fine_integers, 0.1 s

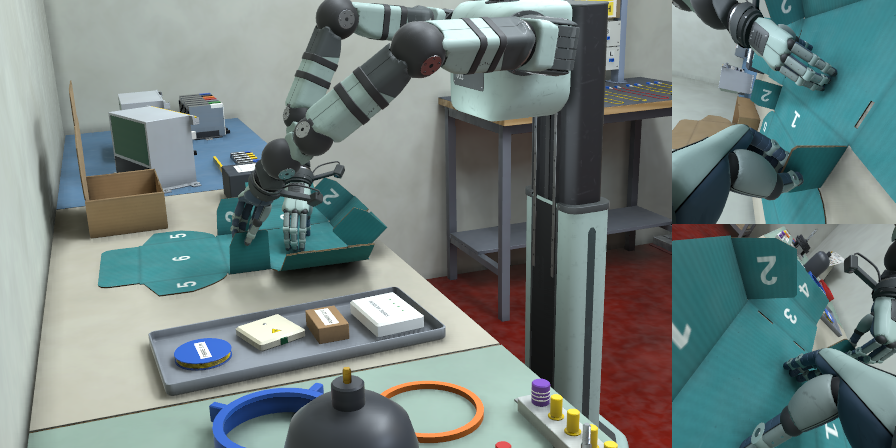R 501 -3 12, 2 3 -100, 40 92 4, 81, tips 13 -12 103, 18 88 104, 4 88 104, -10 90 102. L 634 110 68, 38 -3 -92, 1 100 -2, 0, tips 13 -31 105, 17 -43 104, 3 -43 106, -11 -44 103. Base. Camera 871 1570 537, -26 -92 -29, -96 29 -5
50071,-311,1172,6326,30665,558,8060,1324,-1218,10261,1761,8812,10445,362,8759,10400,-1039,8981,10230,63373,10981,6845,59,27502,-347,0,1266,-3117,10467,1749,-4278,10433,293,-4301,10560,-1081,-4360,10256,0,0,0

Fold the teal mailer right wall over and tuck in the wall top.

49790,-615,-40,6316,30825,255,8060,1233,-1012,10373,1759,8818,10443,362,8902,10529,-1048,8961,10211,63397,11020,6738,50,27522,-352,13,1471,-5266,9486,1643,-3421,9985,404,-3503,10162,-993,-3862,10056,0,-3,1
